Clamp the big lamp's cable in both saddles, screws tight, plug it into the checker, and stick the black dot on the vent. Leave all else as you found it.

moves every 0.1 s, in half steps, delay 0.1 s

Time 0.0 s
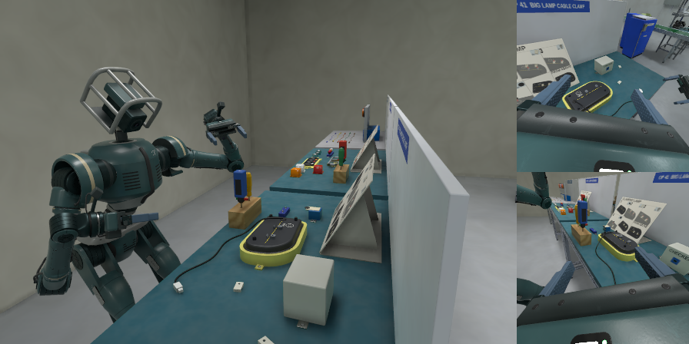C514 R415584466579515559561467427110e334633464 L470539543542531415409513460110e464581632

hold
R500496500 L500496500
R500486500e500486500 L500486500e500486500
R500470500e499470501 L500472500e499470501
R500458500e500458500 L500458500e500458500
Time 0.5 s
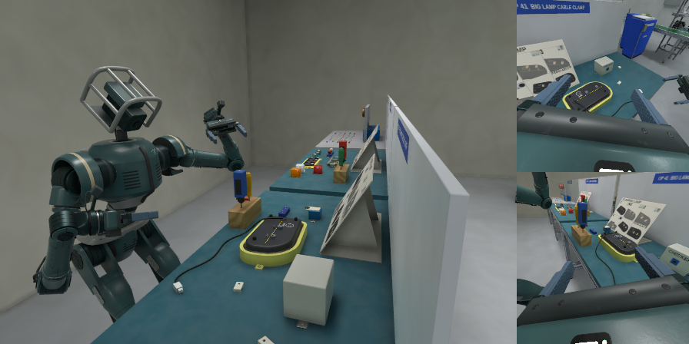C514 R415582466579515559561467427110e334632464 L470536543542531415409513460110e464580632

R500448500e504454493 L500448500e504450496
R500448500e504454493 L500448500e504450496
R500454500e500456497 L500454500e501454499
R500460500e499458501 L500458500e500458500
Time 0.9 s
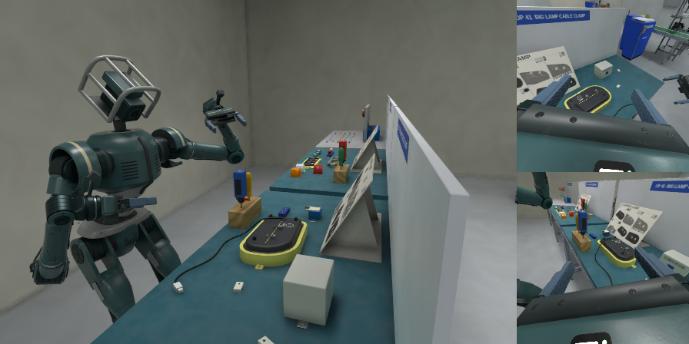C514 R415572466579515559561467427110e334623463 L470526543542531415409513460110e465570631

R500460500e499458501 L500460500e499460501
R500458500e500458500 L500458500e500458500
R500458500e500460500 L500458500e500458500
R500460500e501460501 L500460500e500460500
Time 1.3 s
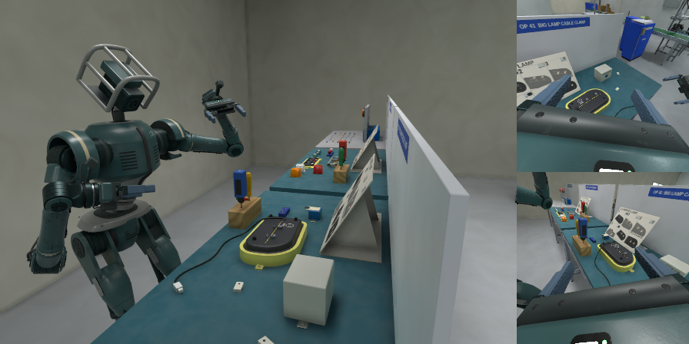C514 R415563466579515559561467427110e334614463 L470517543542531415409513460110e464561632

R500460500e500460503 L500460500e499460501
R500460500e499458501 L500460500e499460501
R500466500e496460507 L500466500e496464504
R500480500e495470512 L500478500e495476506
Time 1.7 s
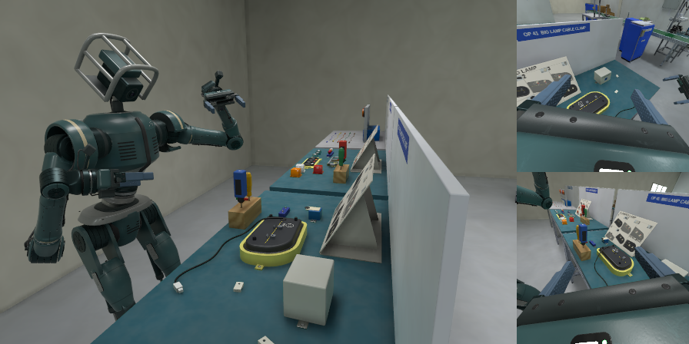C514 R415554466579515559561467427110e334605463 L470508543542531415409513460110e464552632

hold
hold
hold
hold
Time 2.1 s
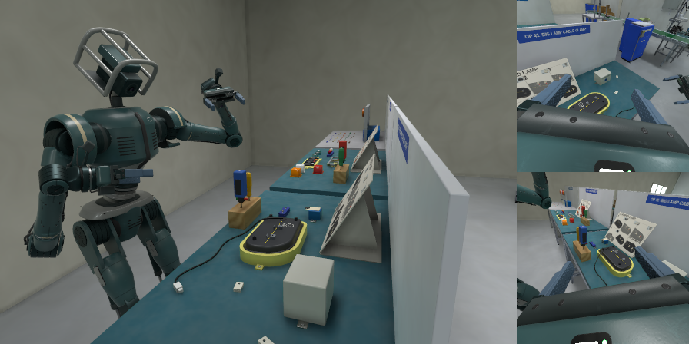C514 R415553466579515559561467427110e334601465 L470507543542531415409513460110e464550632

hold
R500498500 B501499500
L500500500 B503495499
B507489497
B511482494
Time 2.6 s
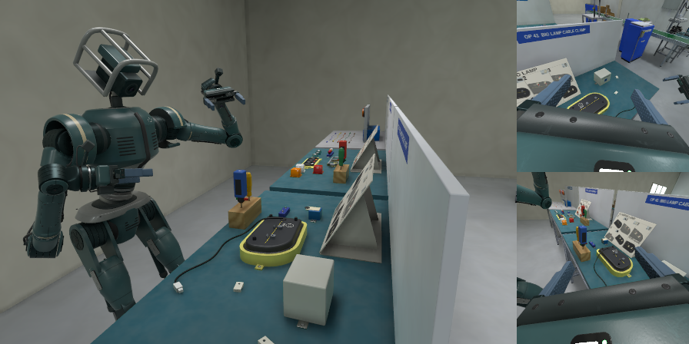C514 R415552464579515559560467427110e334601464 L470507541542531415409513460110e464549631

B514475492
B517470491
B520467491
B521466490
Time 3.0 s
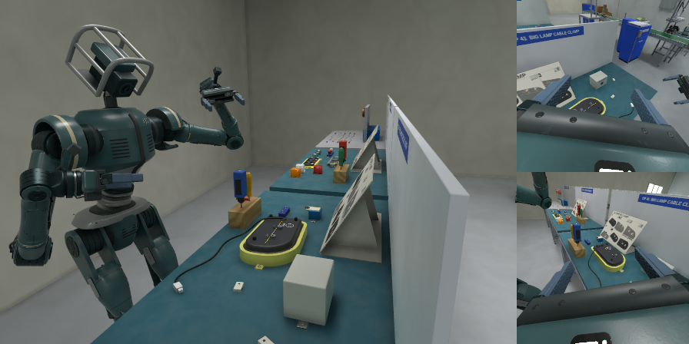C514 R413552450581515557559467426110e332601453 L470507526540531414408513462110e466550618

B521465490
B520465490
B519468490
B517471491
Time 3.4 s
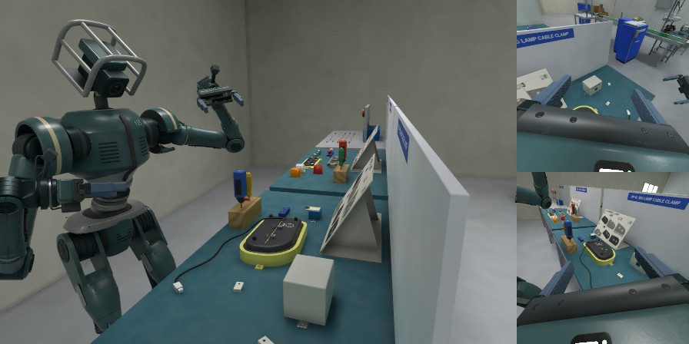C514 R410553429582515555556467424110e329601433 L469507503537531412407513465110e468549593

B514476493
B511482495
B507489496
hold
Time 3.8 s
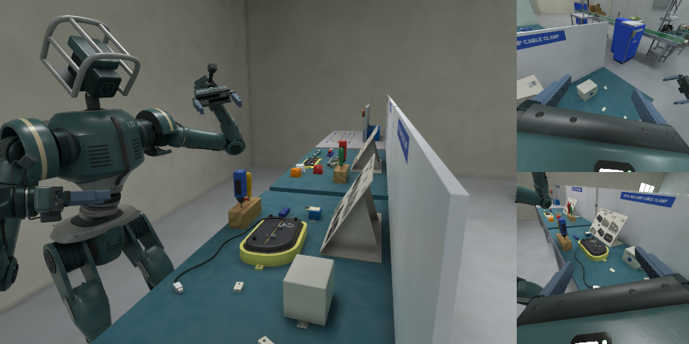C514 R408553419583515553555467423110e327601425 L469507492536531412407513467110e469549583

hold
hold
Le495490514 B500499500
Le486474542
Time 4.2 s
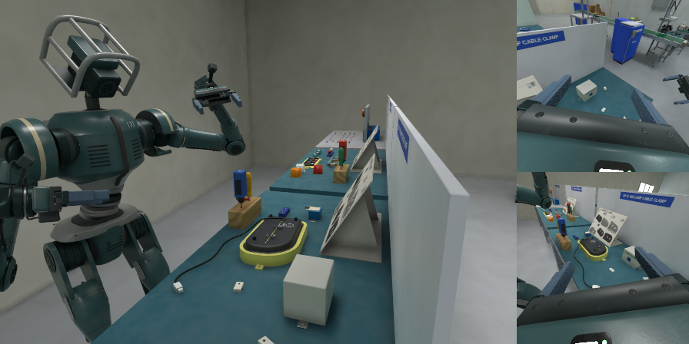C514 R408552419583515553555467423110e327601424 L469507492536531412407513467110e470549581

Le480462555
Le477458555
Le476458551
Le475460545
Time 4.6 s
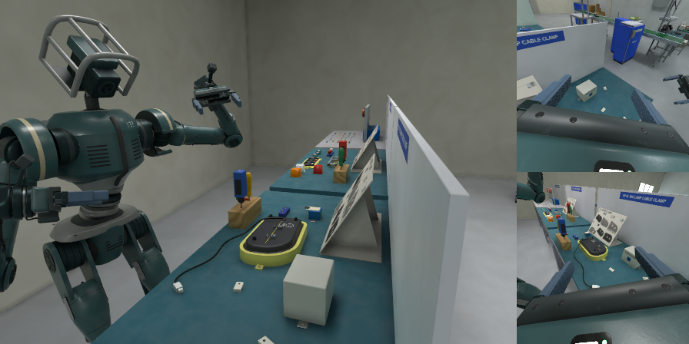C514 R408552419583515553555467423110e327601424 L469507491536531412407513467110e465540593

Le480470534
hold
hold
hold
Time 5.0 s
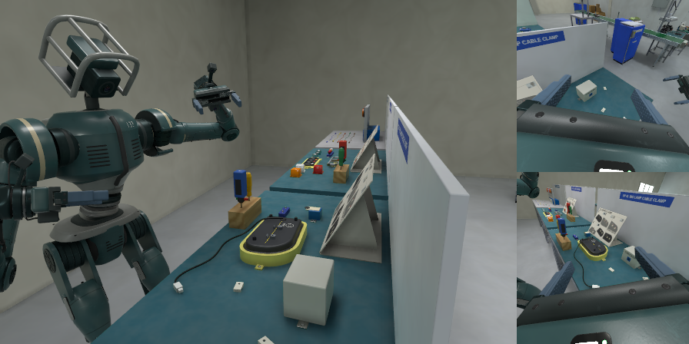C514 R408552418583515553555467423110e327601424 L469507491536531412407513467110e462536597

L502510491501498501460
L505522480502494504460
L509542460506486508460
L513560444508482512460
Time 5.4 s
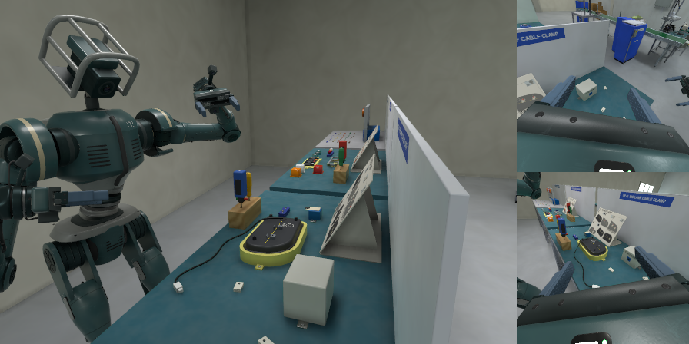C514 R408552419583515553555467423110e327601424 L470511487539534414408510463086e466538592

L515572430509478514463
L516578428509476514500
L516578426509474514500
L516580426509474517500
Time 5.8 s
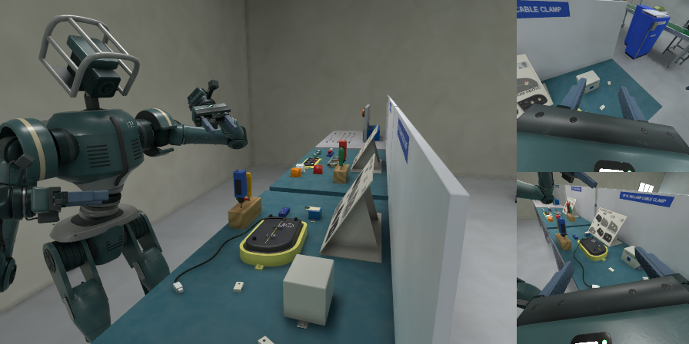C514 R408552419583515553555467423110e327601424 L473527472548544424415504448050e474544571

L515580427509476517500
L515580427509476517500
L515580427511476515500
L515582427511476515500
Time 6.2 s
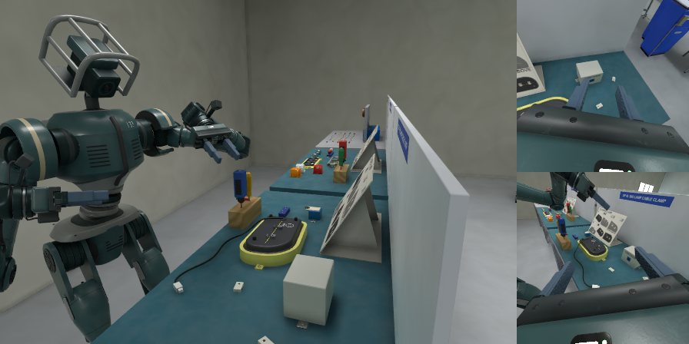C514 R408552419583515553555467423110e327601424 L477544456555555437425498434049e476550550

L515582427511476515500
L513582429509474517500
L511586437509474517500e485508430
L509594451509474517500e489496447
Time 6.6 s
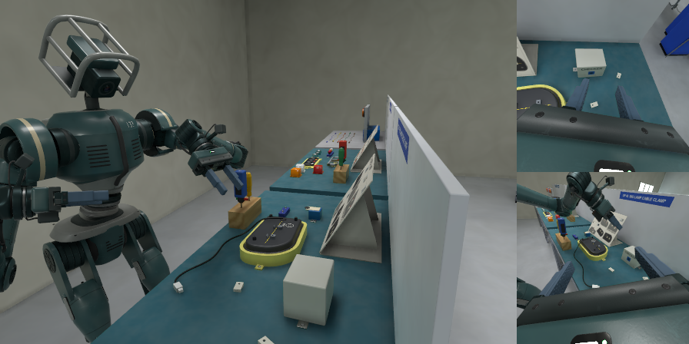C514 R408553418583515553555467423110e327601424 L480562441558566452439496421049e473554532

L507602474509476517500e493494466
L502610491509476517500e488514478
L500614503509476517500e484530482
L497614506509476517500e485524481
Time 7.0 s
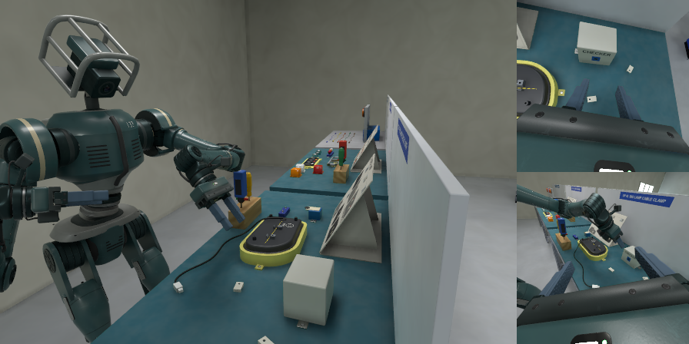C514 R408552419583515553555467423110e327601424 L481585437557576468455496411049e470557526

L499614507509476517500e485522481
L497610506509476514500
L497606506509476514500
L497594506508480512500
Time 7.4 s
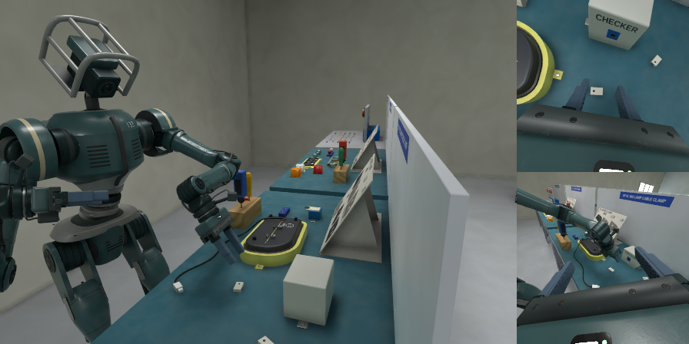C514 R408552418583515553555467423110e327601424 L480608439553583483472498404049e465563522

L499570504505486510500
L497542503505490507500
L499518501
hold
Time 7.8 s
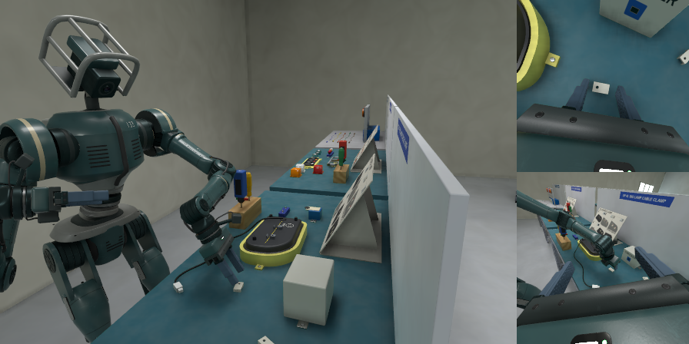C514 R408552418583515553555467423110e327601424 L480619439549587490480500402049e462567519

hold
hold
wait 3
L501508499
L503516500
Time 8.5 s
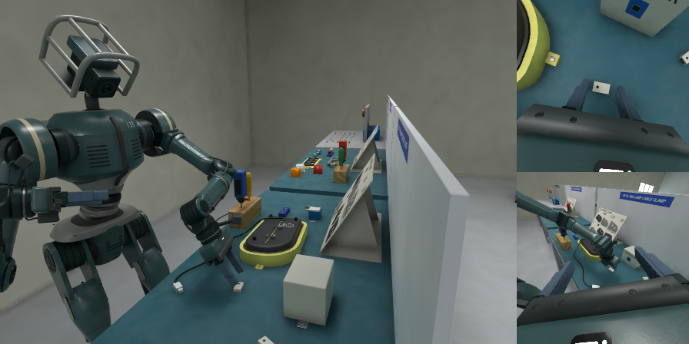C514 R408552418583515553555467423110e327601424 L480620439549586490480500402049e462567519

L503524500497500500500e500500500
L504528498e504492498
L504524498
L500518500
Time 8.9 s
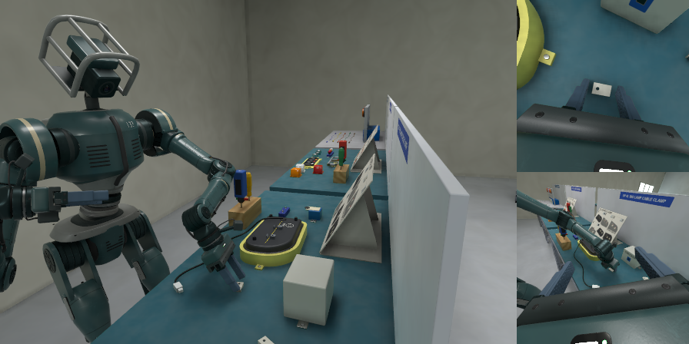C514 R408553418583515553555467423110e327601424 L481625439549586489480499402049e462567519

L500510500
hold
hold
L499500499500500500482
hold
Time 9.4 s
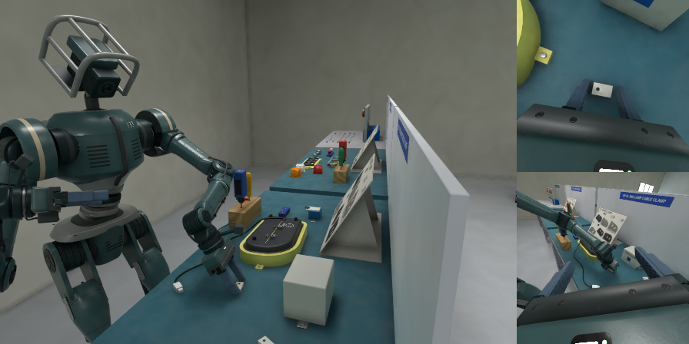C514 R408552418583515553555467423110e327601424 L481626439549586489480499402049e462567519

hold
hold
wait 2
L501488501
L501470501
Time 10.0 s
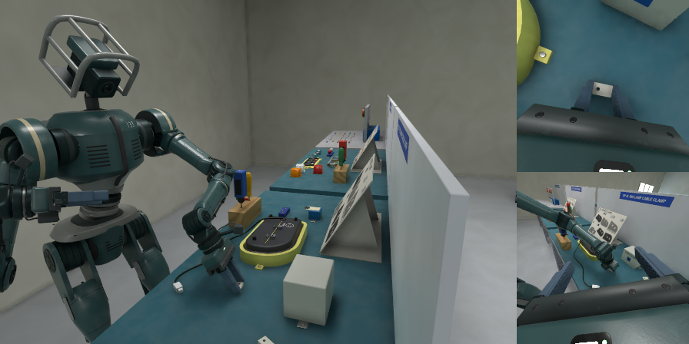C514 R408552418583515553555467423110e327601424 L481626439549586489480499402034e462567519

L500448503500508500500
L500436506500516500500
L502444510500526500500
L502460510500534500500
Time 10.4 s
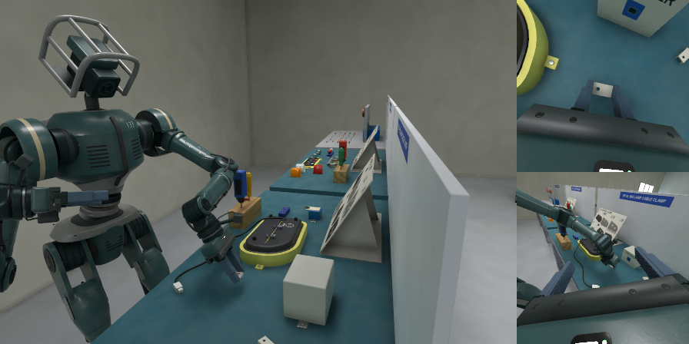C514 R408552418583515553555467423110e327601424 L481615440548586485473499404034e467562523

L501472511501538501500
L502472513500538500500
L501472514500538500500
L501472514500538500500
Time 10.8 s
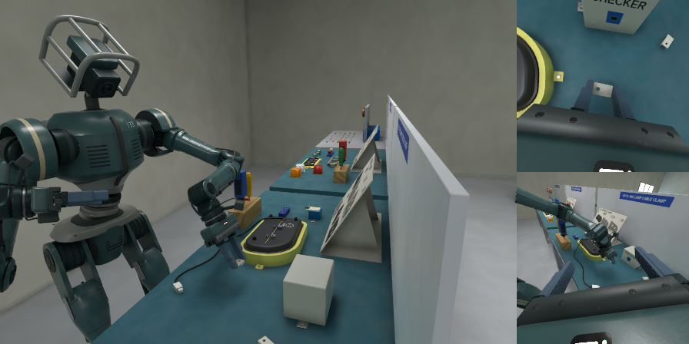C514 R408552418583515553555467423110e327601424 L481608442543586473447499415034e471558533

L501472514500538500500
L501472514500540500500
L499472516500540500500
L499472516500538500500
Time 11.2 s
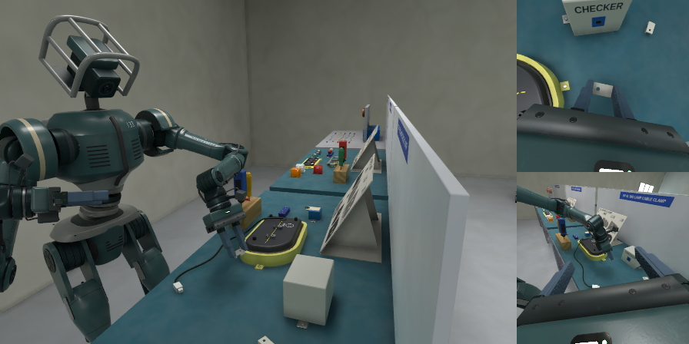C514 R408552418583515553555467423110e327601424 L481603445535586463428500431034e474555540

L498476517501538501500
L498478520500538503500
L500478521499540501500
L500478524500540500500
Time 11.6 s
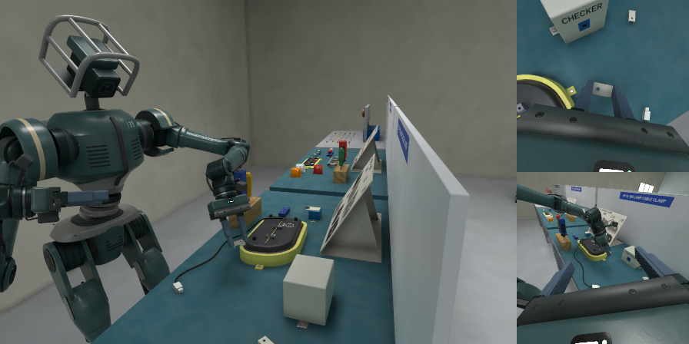C514 R408552418583515553555467423110e327601424 L481597450521586454410499457034e476550551

L500478527500540500500
L498480526500538500500
L500480524500538500500
L498480526500540500500e501478528
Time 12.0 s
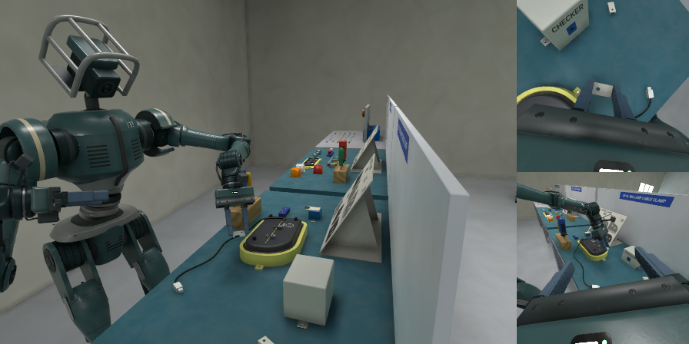C514 R408552418583515553555467423110e327601424 L480592455508586450401500484034e476547558

L500480527500540500500e500482527
L499482528500538500500
L500488530500538500500
L500492533500540500500
